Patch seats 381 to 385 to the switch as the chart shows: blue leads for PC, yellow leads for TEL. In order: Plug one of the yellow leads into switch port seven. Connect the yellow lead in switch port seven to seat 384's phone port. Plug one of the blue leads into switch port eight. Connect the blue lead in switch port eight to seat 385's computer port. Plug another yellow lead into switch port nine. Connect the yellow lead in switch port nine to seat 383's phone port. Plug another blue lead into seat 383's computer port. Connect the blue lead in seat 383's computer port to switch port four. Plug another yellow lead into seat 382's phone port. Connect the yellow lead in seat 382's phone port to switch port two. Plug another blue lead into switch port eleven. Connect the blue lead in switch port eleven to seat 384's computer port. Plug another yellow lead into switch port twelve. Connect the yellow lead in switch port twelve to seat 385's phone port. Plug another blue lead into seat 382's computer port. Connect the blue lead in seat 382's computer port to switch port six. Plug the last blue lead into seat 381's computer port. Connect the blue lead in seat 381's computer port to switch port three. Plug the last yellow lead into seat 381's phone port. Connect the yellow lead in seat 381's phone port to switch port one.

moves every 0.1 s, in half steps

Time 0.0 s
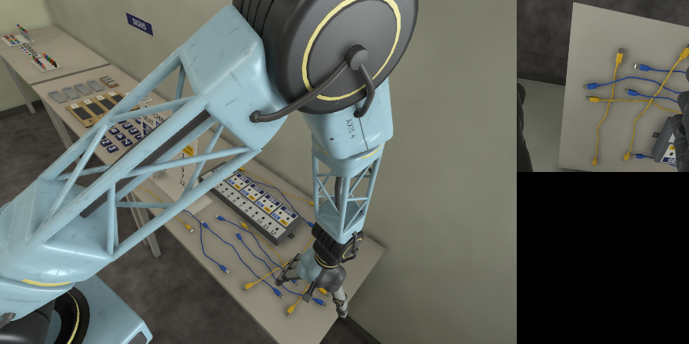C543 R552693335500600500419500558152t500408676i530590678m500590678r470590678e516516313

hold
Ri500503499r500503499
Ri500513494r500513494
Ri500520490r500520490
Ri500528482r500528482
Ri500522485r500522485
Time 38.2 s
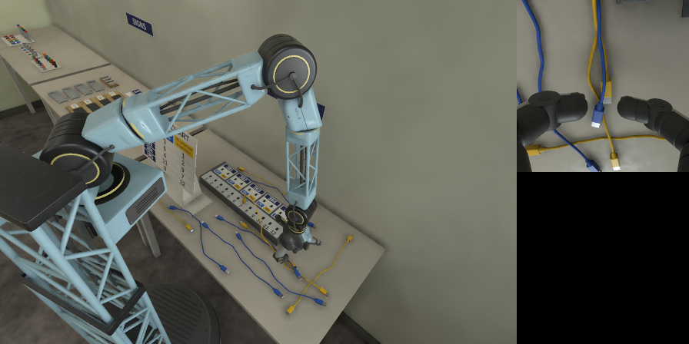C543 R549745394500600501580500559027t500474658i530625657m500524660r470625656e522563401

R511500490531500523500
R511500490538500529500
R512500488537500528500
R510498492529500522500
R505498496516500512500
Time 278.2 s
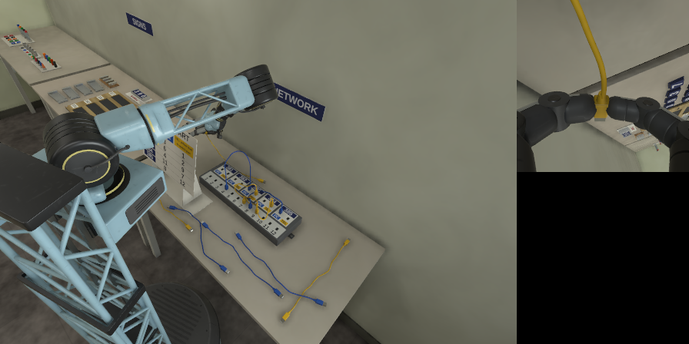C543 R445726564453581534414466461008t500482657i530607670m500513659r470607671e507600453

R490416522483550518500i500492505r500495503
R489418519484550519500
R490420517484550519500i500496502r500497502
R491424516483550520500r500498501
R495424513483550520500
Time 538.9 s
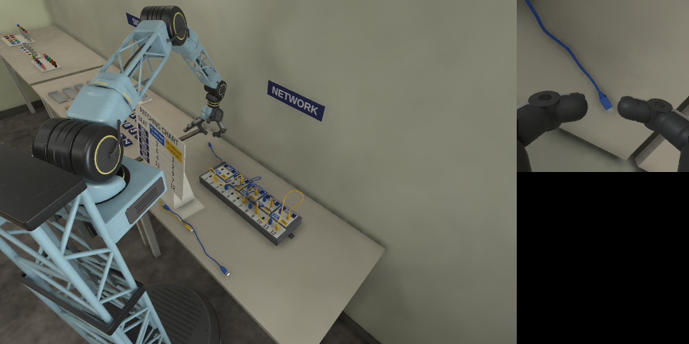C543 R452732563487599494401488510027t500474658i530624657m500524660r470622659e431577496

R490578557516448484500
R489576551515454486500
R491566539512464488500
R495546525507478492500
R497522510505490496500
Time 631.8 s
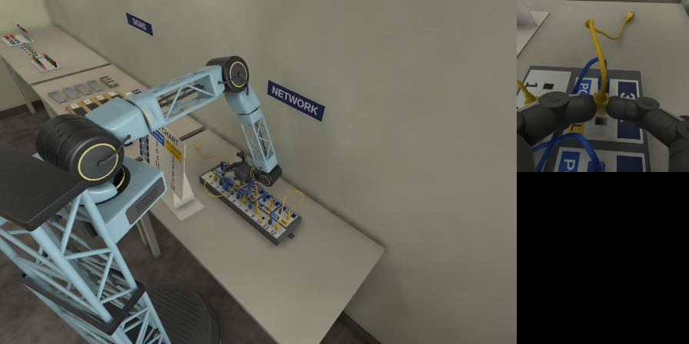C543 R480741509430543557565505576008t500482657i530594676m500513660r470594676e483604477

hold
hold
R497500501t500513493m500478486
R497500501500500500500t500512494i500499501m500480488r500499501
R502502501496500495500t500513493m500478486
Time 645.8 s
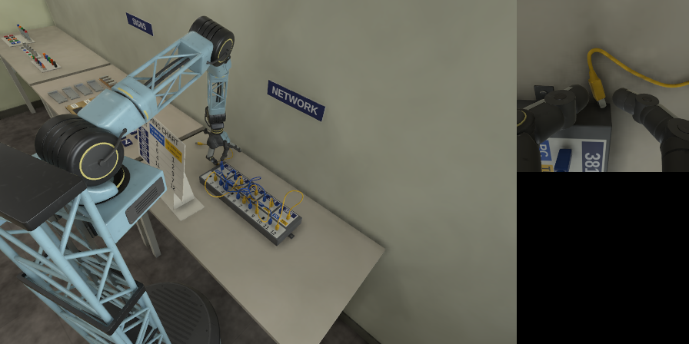C543 R466750536502600498569500572023t500474675i530620661m500520677r470624657e471580481

Ri500505496m500504501
Ri500505496
hold
hold
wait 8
R497498501494494494500
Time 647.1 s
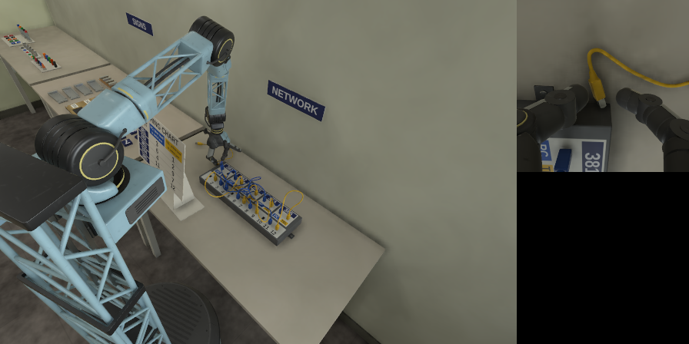C543 R466750536502600498569500572028t500473676i530623658m500524678r470624658e471580481

R495496501486488487500
R491494504481480477500
R488494505478476471500
R486492504477476468500e389510551
R489494503476478465500
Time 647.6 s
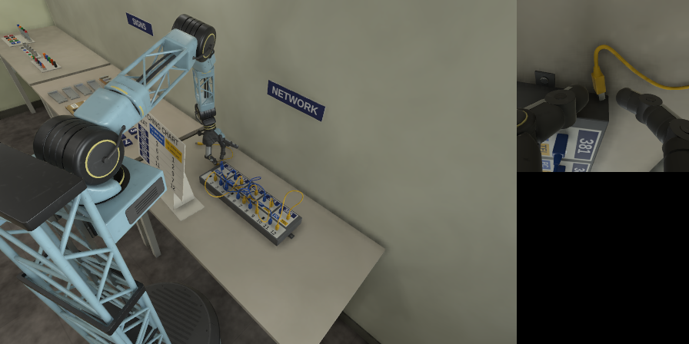C543 R465749536522596484556500583028t500473676i530623658m500524678r470624658e453581490

R487494502478480462500
R487494502479484460500
R486492504479490457500
R485494503480494456500e384566532
R485492503483496462500e401560523
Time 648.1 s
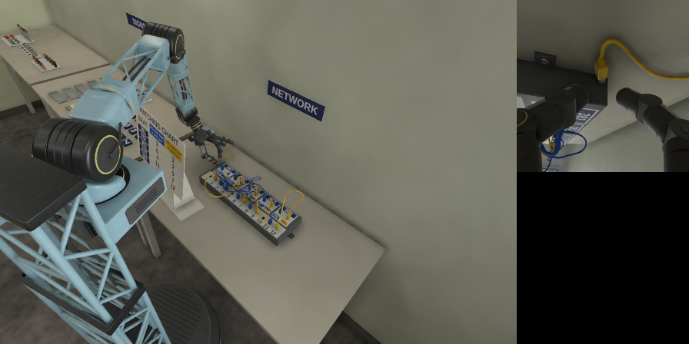C543 R463747536555578472546500589028t500473676i530623658m500524678r470624658e425591499

R486490501488498470500
R493492500492500482500
hold
R500500500
hold
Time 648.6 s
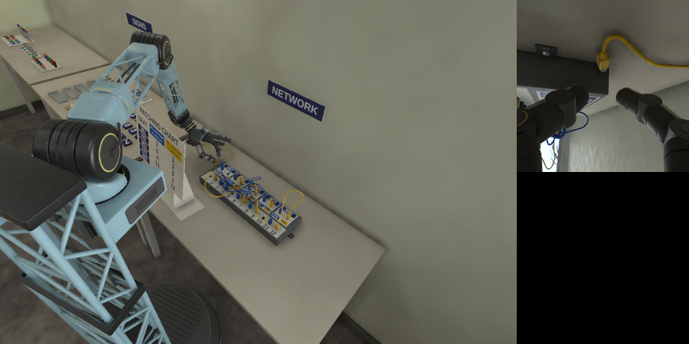C543 R461745537566568467545499589028t500473676i530623658m500524678r470624658e416598501

hold
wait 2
R504500498
hold
R503500499
hold
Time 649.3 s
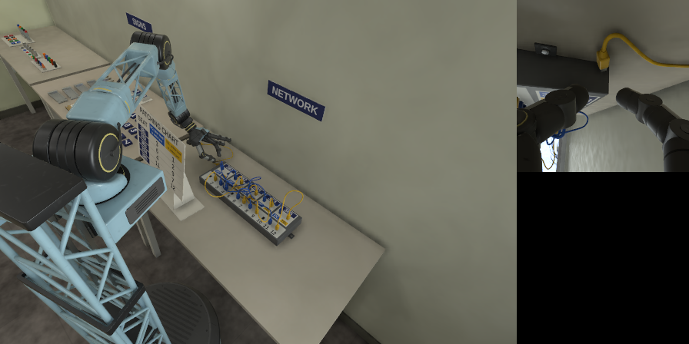C543 R461745536566568467545499589028t500473676i530623658m500524678r470624658e416598501

hold
R505518499
R510536494500502500500
R511548493
R507548495499500497500
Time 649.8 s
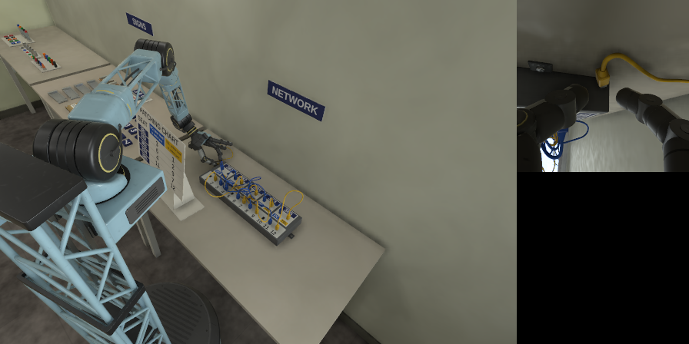C543 R463753536566567466546499589028t500473676i530623658m500524678r470624658e417604501

R502538497
R498526499
hold
Ri500499501
Ri500501499
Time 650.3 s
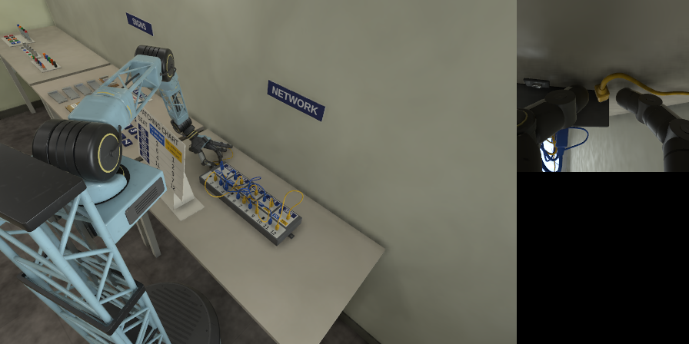C543 R463756535567566467546498589028t500473676i530624658m500524678r470624658e417609502

Rt500501500i500499501
Rt500502500i500501499m500498500
R498506499t500505500m500495500
R498502499
Rt500506500m500495500e496498500
Rt500506500m500495500
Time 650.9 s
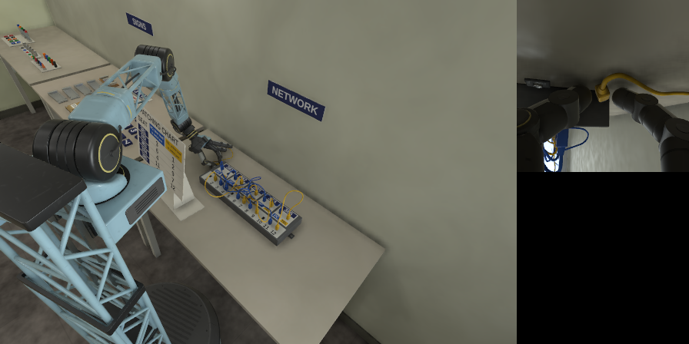C543 R463756535567567467546498589019t500477676i530624657m500519678r470624658e416609502

Rt500506500m500495500
R503502499499500502500t500506500m500495500
Rt500506500m500495500
Rt500502499m500498499
Rt500507497i500498501m500489495r500499501
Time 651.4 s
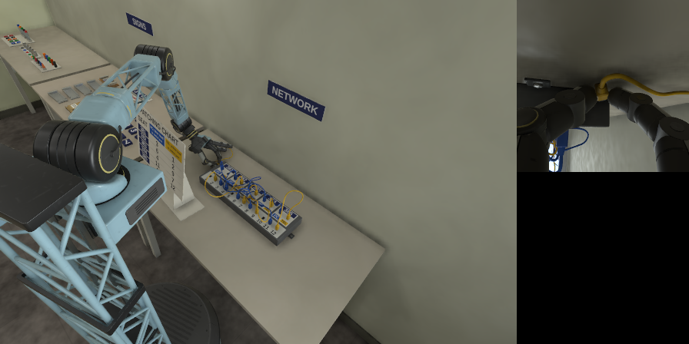C543 R463756535566567467546498589010t500482677i530624657m500515679r470624658e416608502

Rt500513494i500495504m500480490r500495504
Rt500517492i500491508m500474487r500492507
Ri500489509m500476488r500491507
Ri500489508m500475489r500492506
Rr500492506
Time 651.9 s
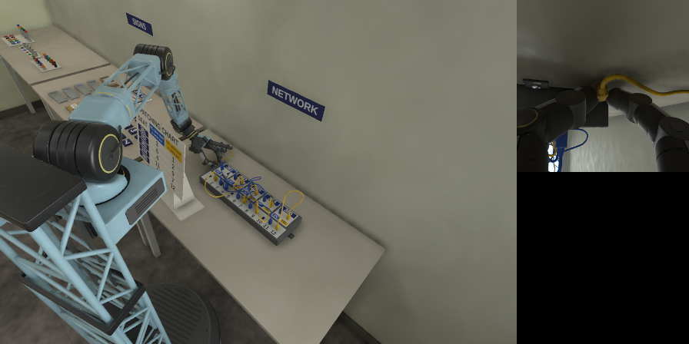C543 R463756536567567468546497589007t500484675i530620661m500513677r470614666e416608502

Ri500492506m500475488r500492505
hold
hold
Rt500508497i500496503m500487495r500501499
R499504497t500500501i500499500m500499500r500503498
Rt500499500m500501500r500502499
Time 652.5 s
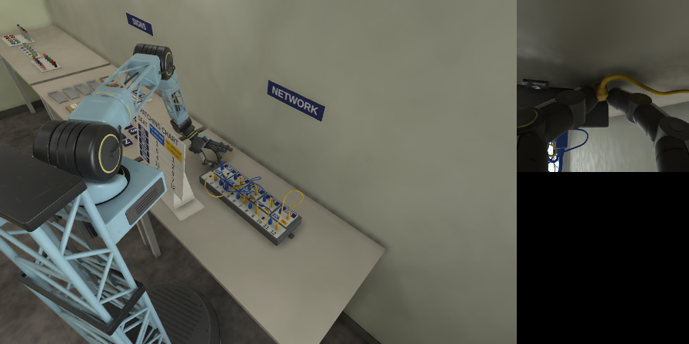C543 R463756536567567468546496589008t500483676i530619661m500514678r470607670e416608502

Ri500499501
Rt500499499m500500499r500501500
Rt500498499m500500499
Rt500494500m500504500r500502499
Rt500490500i500500499m500509500r500508494
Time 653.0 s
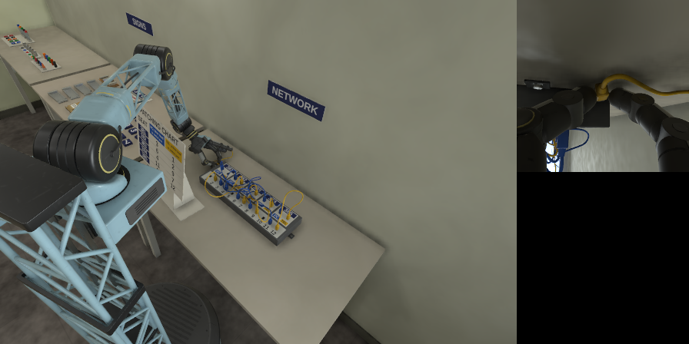C543 R463756535567567468546497589013t500481675i530621660m500517678r470610669e416608502

Rt500489500i500502498r500511491
Rt500490501i500503497m500505500
Rt500492501r500509492
Ri500502498
hold
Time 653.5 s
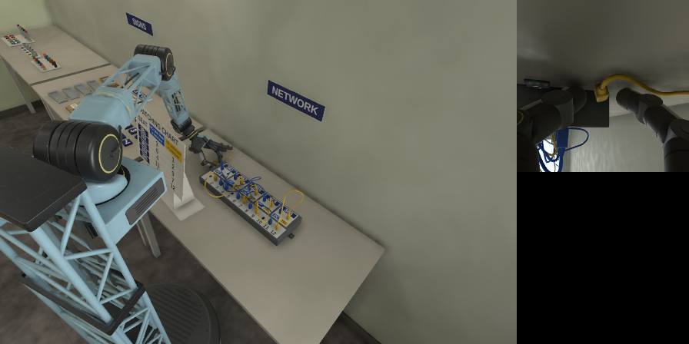C543 R463756535567567467546498589031t500470675i530624657m500524678r470617663e416608502

R501502498t500497501r500507494
Rt500498501i500500501r500507494
Rt500499501i500501500
Rt500500501i500499501
Rt500501501i500499501r500503497
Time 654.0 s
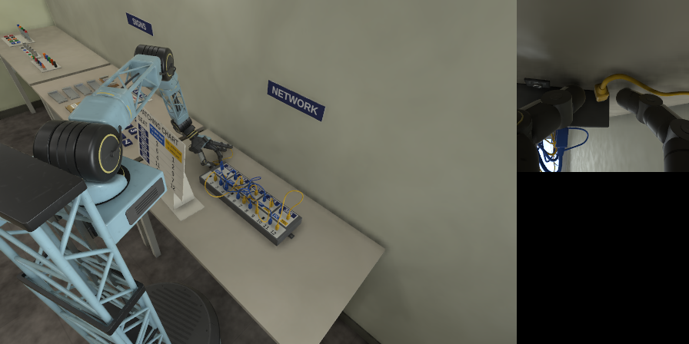C543 R463756535566567467546498589031t500470676i530625657m500524678r470623659e416609502

R501502498t500501501i500501499
Rt500502501i500501500
Rt500502500i500501499r500504497
R500494500501498503500t500503500i500502498
R498478503504498505500i500499501r500503497
R495458509512496512500r500501499
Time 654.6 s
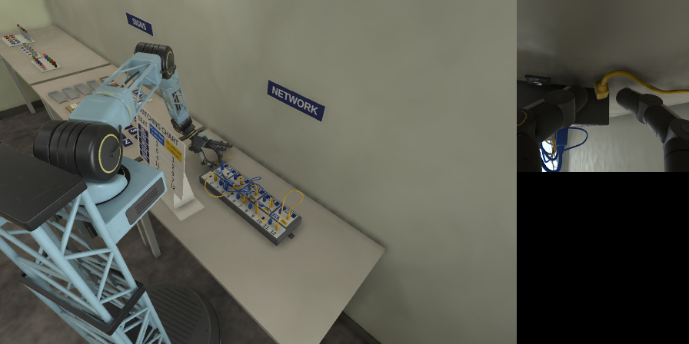C543 R463754536566568468545498589029t500472676i530626655m500524678r470625657e417605501

R488442512518490520500e515390490
R483434518522484526500
R476438521523478532500t500501499
R470448527523472536500
R466456531517466538500
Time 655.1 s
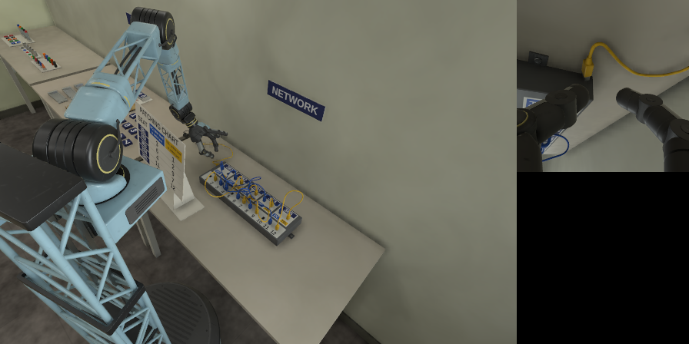C543 R457740541550586493531490594027t500474676i530625657m500524678r470625657e423575496

R464464534511462537500e563430467
R463472536507462536500e579452467
R463476539505462535500
R467480536501464533500
R470482536501466531500
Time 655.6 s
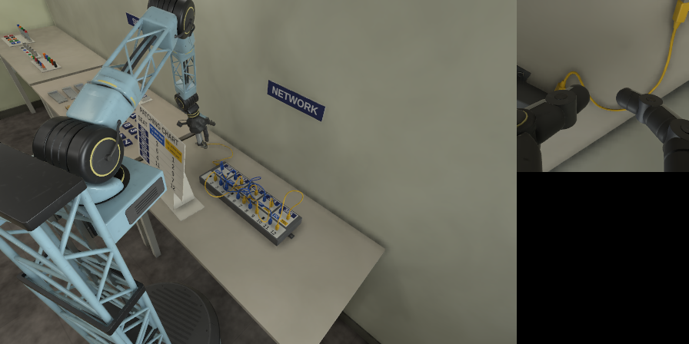C543 R446733551521597510501490599027t500474676i530625657m500524678r470625657e444564488

R473486535497468529500
R476488533498472524500
R482492527498478520500
R487494518498486515500
hold
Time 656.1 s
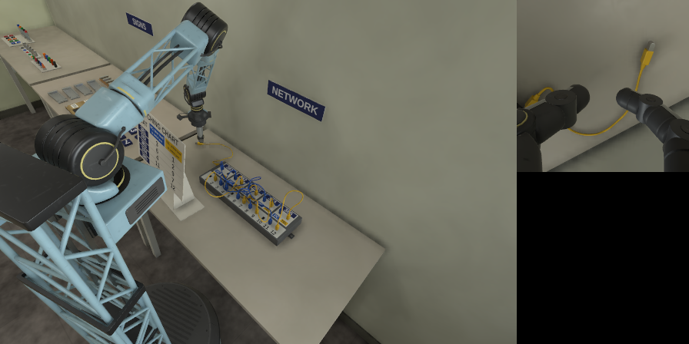C543 R440730558500599510480490598027t500474676i530625657m500524678r470625657e467572481

hold
R500502500500500500500
hold
R503504495497504498500
R510512483492512493500
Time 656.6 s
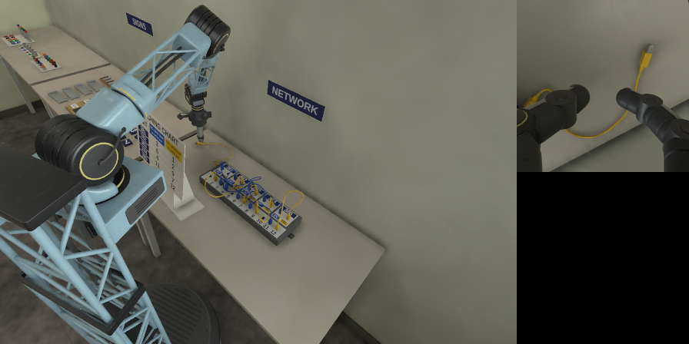C543 R440730558499600509481491598027t500474676i530625657m500524678r470625657e467573481

R517522471487524486500e456498523
R528530461483534478500e437502533
R535530456481540473500e428506537
R540526456483542469500e426510536
R543516458485542466500e425510533
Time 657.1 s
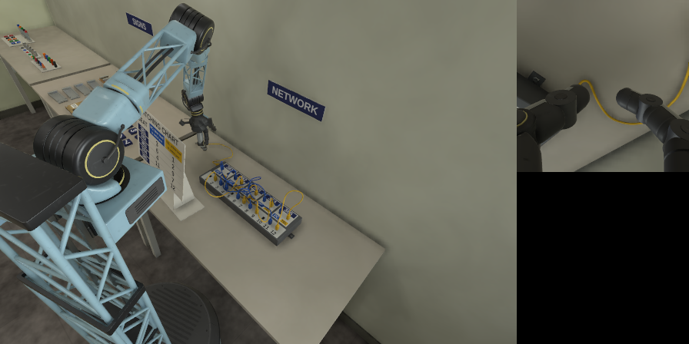C543 R448737548518598493511505599027t500474676i530625657m500524678r470625657e453574488

R545508463489542463500e425512530
R540506468493540461500e422520531
R536514470492538458500e421538533
R530526473492532463500e431556531
R519540479492524470500
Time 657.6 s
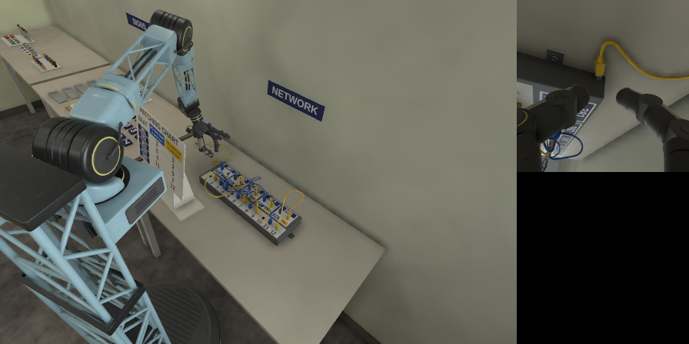C543 R459740539543587474546503589027t500474676i530625657m500524678r470625657e435582496

R513536486495514481500
R506520494
R501504498499502497500
hold
hold
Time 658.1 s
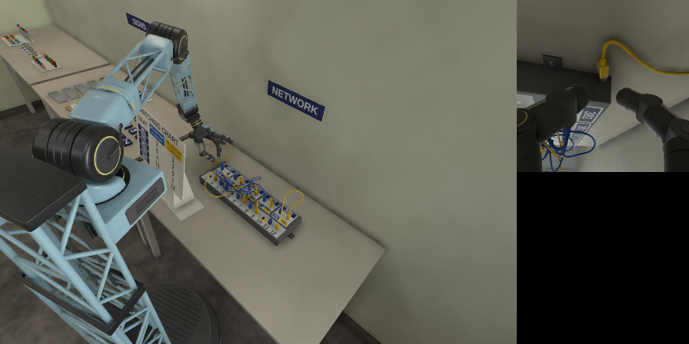C543 R461745537548582469553501585027t500474676i530625657m500524678r470625657e431589498

R505516496494498490500
R510532492491496481500
R509550489488494472500
R507552492488494470500
R504544493492496479500
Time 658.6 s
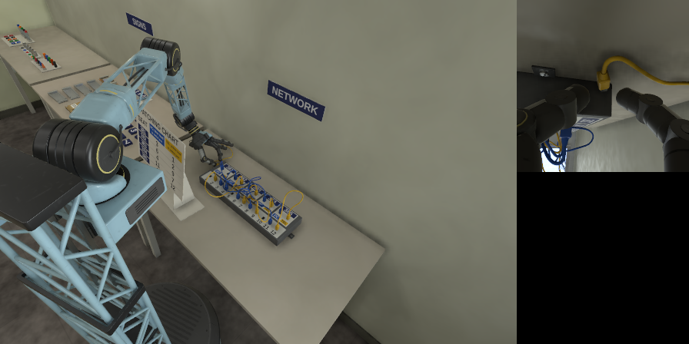C543 R463753535562570464550499587027t500474676i530625657m500524678r470625657e422605501

R501528498e475544504
R503512499499498497500i500501499
R498508499
R498508499
Rt500499501
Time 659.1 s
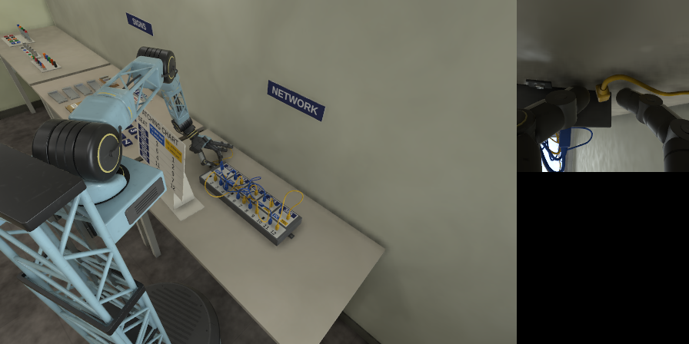C543 R463756535566566464549498587027t500474675i530627655m500524678r470625657e418610501

Rt500500501i500498501m500499500
R498506499t500503501m500496500
R498504499t500504500
Rt500505500m500496500
Rt500505500i500499502m500496500
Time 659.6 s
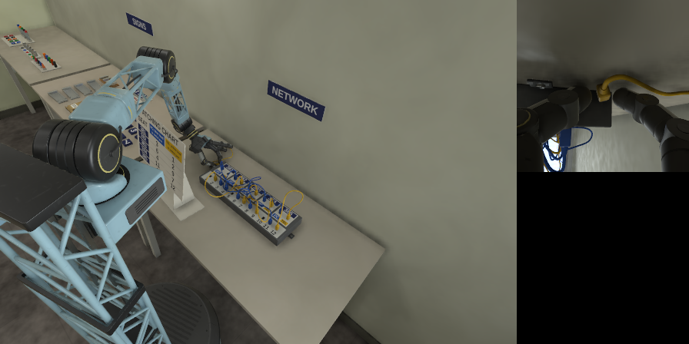C543 R463756535566566464549499587020t500477676i530626655m500520678r470625657e418610501

Rt500505500m500496500
Rt500505500m500496500
R503504499t500506500m500496500
Rt500506499m500496500
Rt500506499m500495500
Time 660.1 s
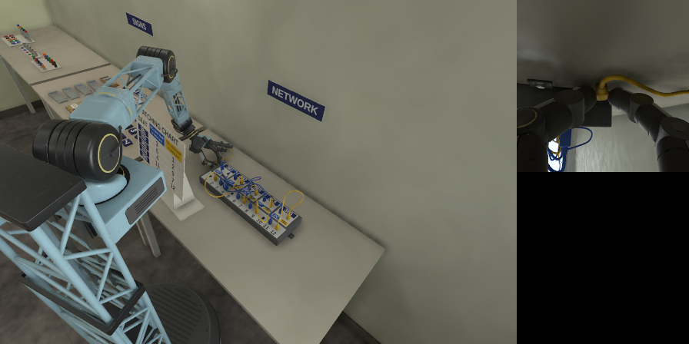C543 R463756535566566464549498587011t500482676i530626656m500515678r470625657e418610501

Rt500503499m500496499
Rt500509496i500496504m500487494r500495505
Rt500515494i500492507m500478489r500493506
Rt500517492i500491508m500475487r500493506
Rt500517493i500489509r500492506
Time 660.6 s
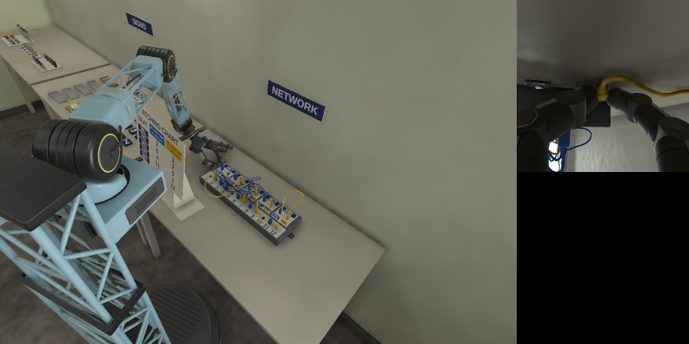C543 R463756536566567465549497587007t500484675i530623659m500513677r470618662e418610501

Ri500489509r500492506
Rr500492506
Ri500492507r500492505
R500500496i500491507r500492505
R498476499496500502500i500490508r500492505
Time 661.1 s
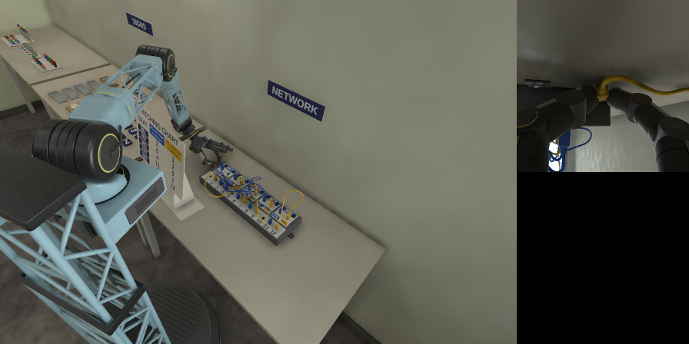C543 R463755535566567466549496587007t500484675i530617664m500514677r470606671e418609501

R493450508498498503500i500489508r500492505
R471432541509492505500e485430498
R444428572519484507500t500511496m500482493e464422498
R425430588524480507500t500509497i500497502m500485494e450422494
R422436586524480507500t500507498i500496502m500489496
